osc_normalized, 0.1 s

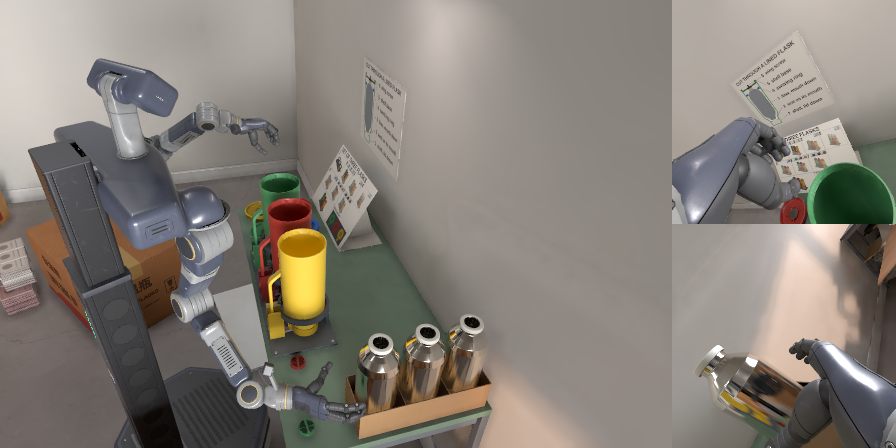R 258 -511 791, 99 -11 1, -11 -99 1, 96, tips 15 -25 116, 21 119 116, 4 119 117, -13 120 114, -28 116 93. L 519 194 1099, 41 -12 -90, -91 3 -42, 33, tips 15 -23 124, 21 -71 125, 4 -71 125, -13 -72 122, -27 -73 109. Base. Camera -240 -1033 1779, 54 62 -57, 76 -64 2

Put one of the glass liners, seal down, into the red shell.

[0.000, -0.012, 0.004, 0.000, 0.000, 0.000, -1.00, 0.000, 0.000, 0.000, 0.000, 0.000, 0.000, 0.000, 0.000, 0.000, 0.000, 0.000, 0.000, 0.000, 0.000, 0.000, 0.000, 0.000, 0.000, 0.000, 0.000, 0.000, 0.31, 0.000, 0.000, 0.000, 0.000, 0.000, 0.000, 0.000, 0.000, 0.000, 0.000, 0.000, 0.000, 0.000, 0.000, 0.000, 0.000, 0.000, 0.000]
